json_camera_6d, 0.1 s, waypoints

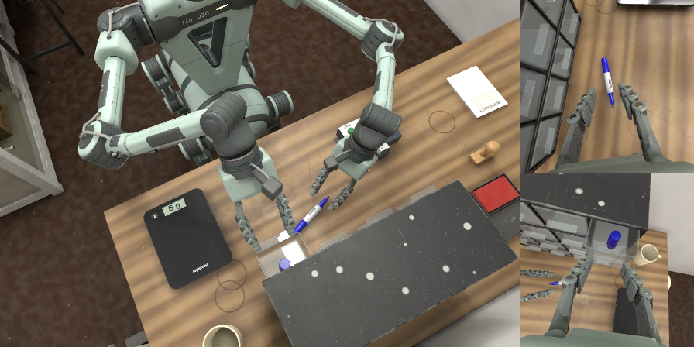R 20 108 662, 30 79 53, -90 42 -13, 55. L 157 54 871, -31 65 69, -72 -64 28, 44. Camera 927, -4 -36 -93
{"right": {"position": [0.020, 0.108, 0.662], "rotation": [0.330, 0.441, -0.835, -0.896, 0.424, -0.130], "gripper": 0.055}, "left": {"position": [0.157, 0.054, 0.871], "rotation": [-0.624, 0.408, -0.667, -0.716, -0.639, 0.280], "gripper": 0.044}}

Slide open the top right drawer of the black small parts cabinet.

{"right": {"position": [-0.004, 0.064, 0.679], "rotation": [0.327, 0.444, -0.834, -0.896, 0.427, -0.123], "gripper": 0.044}, "left": {"position": [0.157, 0.054, 0.871], "rotation": [-0.625, 0.408, -0.666, -0.716, -0.639, 0.280], "gripper": 0.044}}
